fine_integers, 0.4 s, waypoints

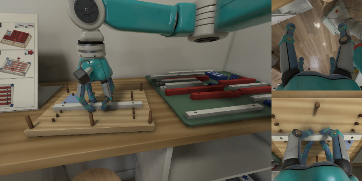R 444 -158 31, 1 0 -100, 98 19 2, 30, tips 0 -22 122, 22 0 123, 0 22 122, -22 0 122. L 332 249 203, 0 0 -100, 0 -100 0, 126, tips 0 73 123, 73 0 123, 0 -73 123, -73 0 123. Base. Head -38 24. Camera 150 -57 202, 72 -56 -41, -62 -79 0
44351,-15755,3108,19985,24126,201,2996,0,-2158,12230,2228,0,12279,0,2179,12249,-2181,0,12247,33242,24854,20262,-31412,-4,33,12610,0,7273,12311,7280,0,12308,0,-7280,12308,-7278,0,12309,0,0,0,-6625,4203

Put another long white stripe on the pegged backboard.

43133,-17352,5432,19980,24129,211,3262,0,-2217,12251,2335,0,12281,0,2384,12250,-2198,0,12243,33242,24852,20263,-31412,-4,19,12610,0,7274,12311,7282,0,12307,0,-7282,12307,-7281,0,12307,0,-1,0,-6619,4204
